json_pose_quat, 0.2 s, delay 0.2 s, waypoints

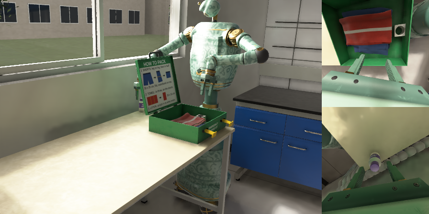R 484 -255 113, 0 0 -100, 100 0 0, 64. L 347 290 241, 18 0 -98, -98 0 -18, 60. Base. Camera 1738 1689 684, -57 -77 -27, -81 59 3
{"right": {"position": [0.484, -0.255, 0.113], "rotation": [0.002, -0.708, -0.706, 0.001], "gripper": 0.064}, "left": {"position": [0.347, 0.290, 0.241], "rotation": [0.063, -0.703, 0.706, -0.065], "gripper": 0.060}, "base": [0.000, 0.000, 0.000]}

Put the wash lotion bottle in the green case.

{"right": {"position": [0.483, -0.255, 0.076], "rotation": [0.003, -0.712, -0.702, 0.000], "gripper": 0.056}, "left": {"position": [0.347, 0.290, 0.242]}, "base": [0.000, 0.000, 0.001]}
